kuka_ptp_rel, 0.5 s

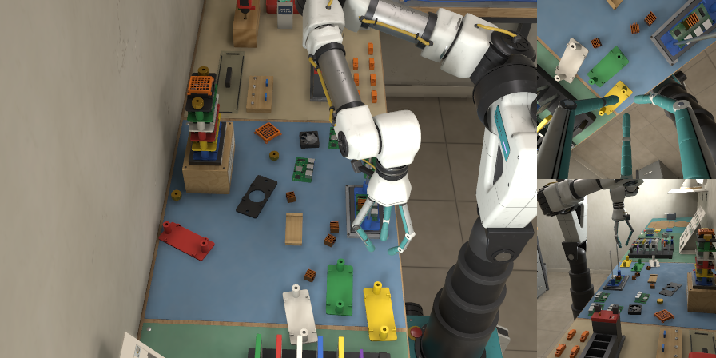R joints 108 19 -100 127 -82 70 89, 259 64 148, -1 13 -99, -95 -30 -3, 31, tips 0 -22 200, 19 11 199, -19 11 199. Torso joints 378. Base. Camera 435 868 1283, 5 -65 -76, -100 -4 -2

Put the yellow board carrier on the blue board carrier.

PTP_REL {A1 -6.13, A2 -3.09, A3 -6.44, A4 -1.68, A5 -10.91, A6 -5.48, A7 -0.83}
GRIP(31.6)
SET_torso({t1 -1.9})
